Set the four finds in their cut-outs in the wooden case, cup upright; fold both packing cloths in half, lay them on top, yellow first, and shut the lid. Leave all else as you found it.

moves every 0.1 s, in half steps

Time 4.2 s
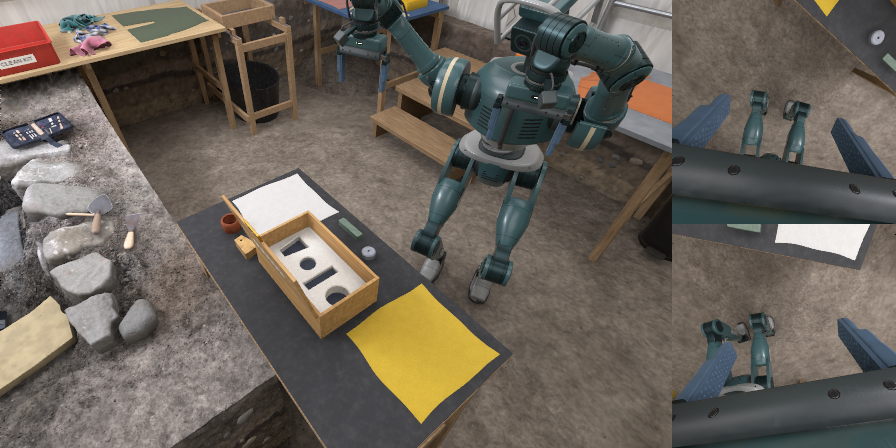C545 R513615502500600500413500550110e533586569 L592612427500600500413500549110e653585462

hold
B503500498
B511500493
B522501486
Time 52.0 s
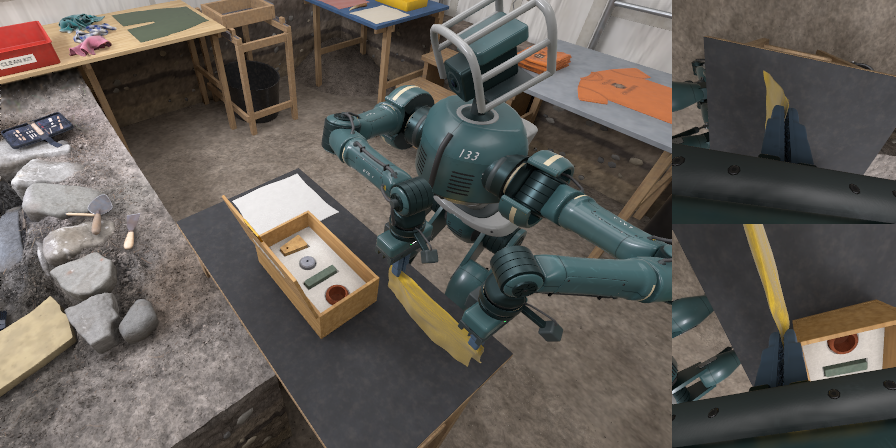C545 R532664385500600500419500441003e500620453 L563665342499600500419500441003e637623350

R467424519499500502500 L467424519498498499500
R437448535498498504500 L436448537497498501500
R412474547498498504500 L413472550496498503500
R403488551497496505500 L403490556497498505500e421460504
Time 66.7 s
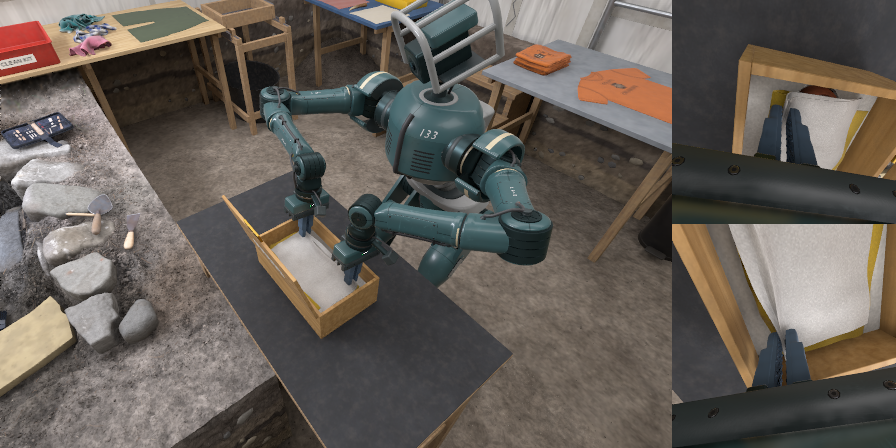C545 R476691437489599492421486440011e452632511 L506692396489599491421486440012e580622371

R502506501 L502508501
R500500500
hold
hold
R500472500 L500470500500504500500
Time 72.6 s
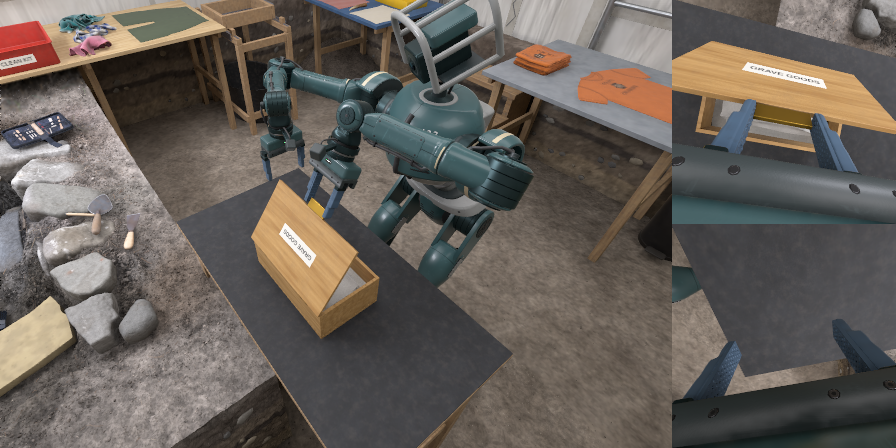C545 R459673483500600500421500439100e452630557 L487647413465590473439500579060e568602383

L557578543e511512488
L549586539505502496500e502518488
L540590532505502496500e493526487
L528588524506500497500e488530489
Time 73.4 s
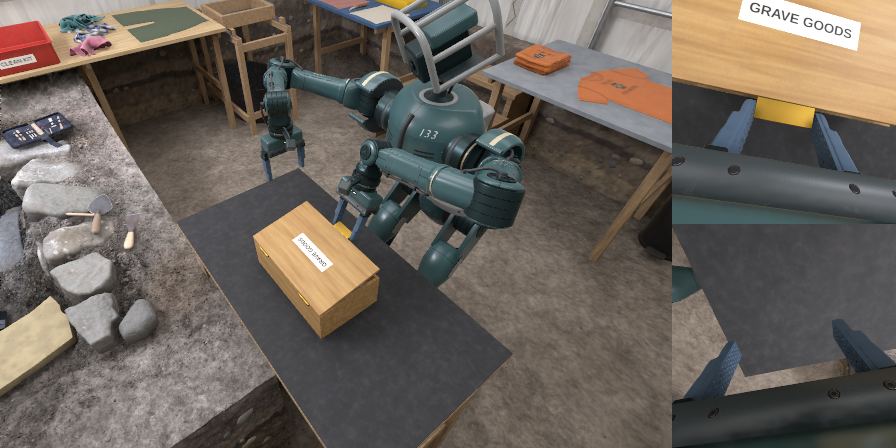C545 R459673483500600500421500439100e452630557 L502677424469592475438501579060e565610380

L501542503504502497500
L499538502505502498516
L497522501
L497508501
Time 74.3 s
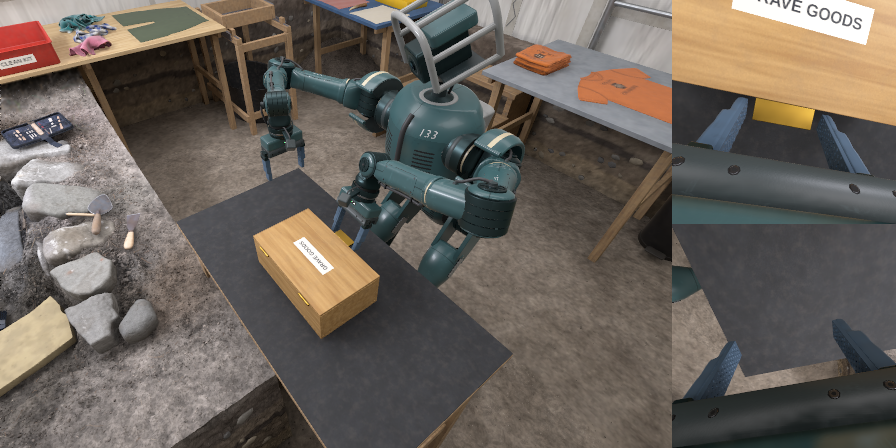C545 R459673483500600500421500439100e452630557 L502684424470593477439500579076e564614379

L518454500
R500500500 L529436483
L539430464e575474485
L543430452
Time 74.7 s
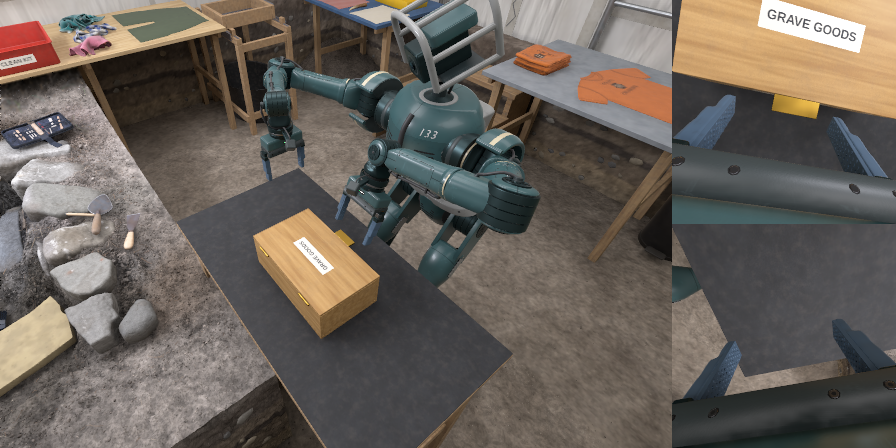C545 R459673483500600500421500439100e452630557 L508672421470593477439500579100e574609377

L540434453
L531446462498500499500
L523460474
L512480486
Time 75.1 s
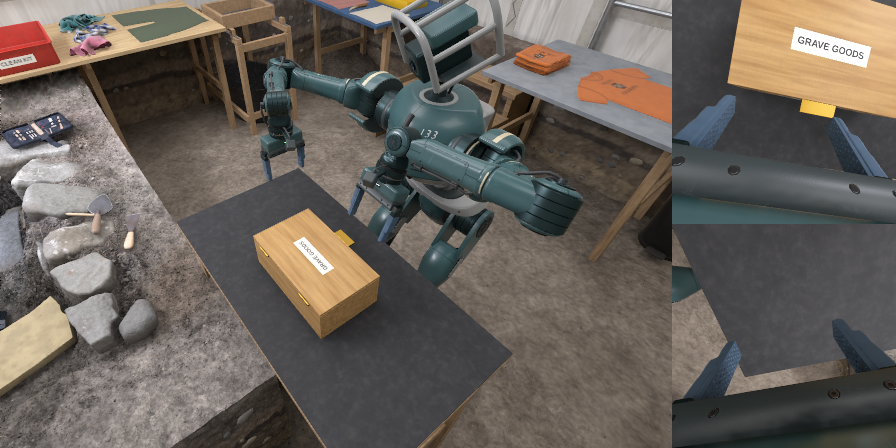C545 R459673483500600500421500439100e452630557 L515660413470593477439500579100e588608375

L503494495
hold
hold
hold
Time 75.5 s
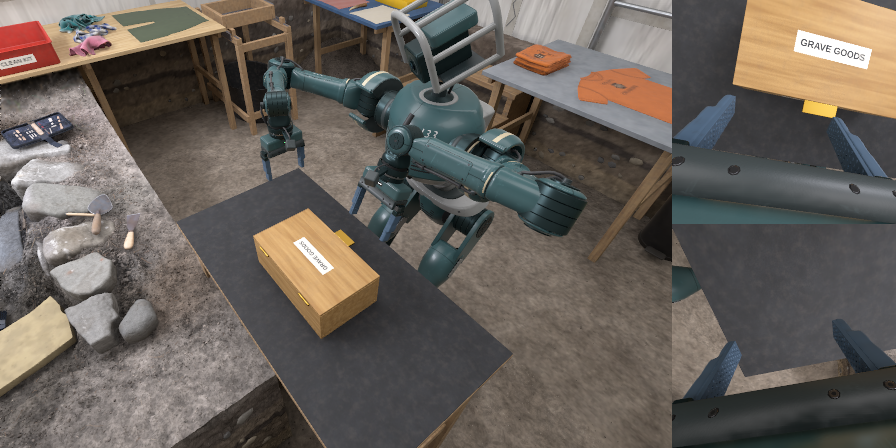C545 R459673483500600500421500439100e452630557 L515659412470593477439500579100e588608375

hold
hold
hold
hold
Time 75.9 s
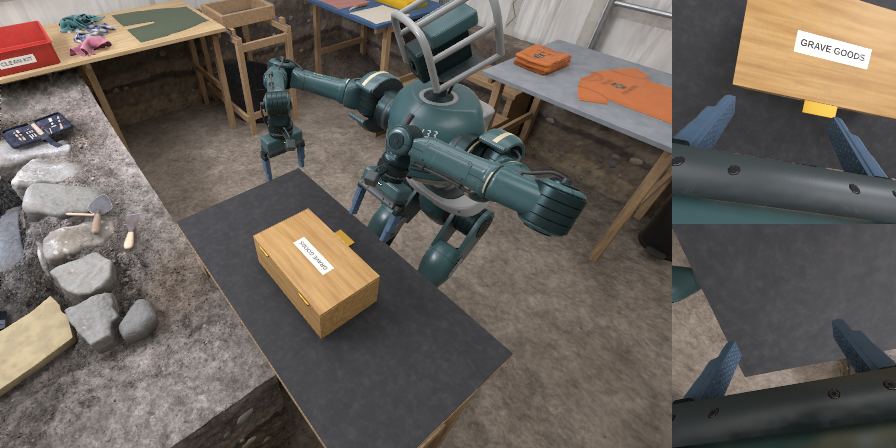C545 R459673483500600500421500439100e452630557 L515659412470593477439500579100e588608375

hold
hold
hold
hold
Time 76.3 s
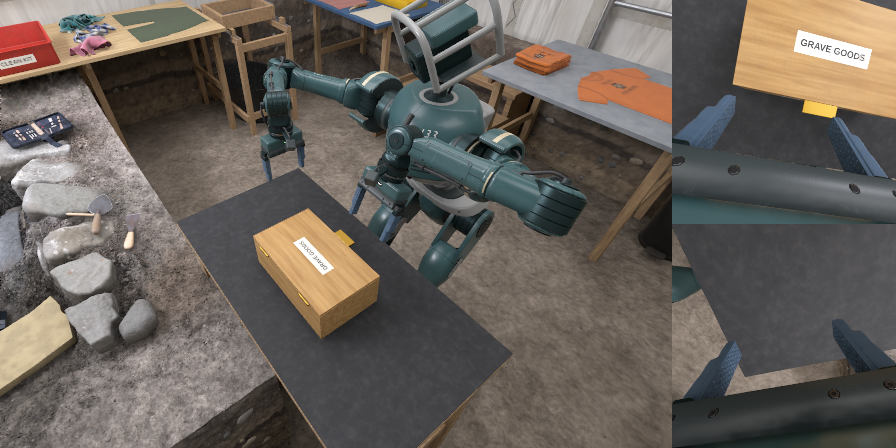C545 R459673483500600500421500439100e452630557 L515659412470593477439500579100e588608375

done
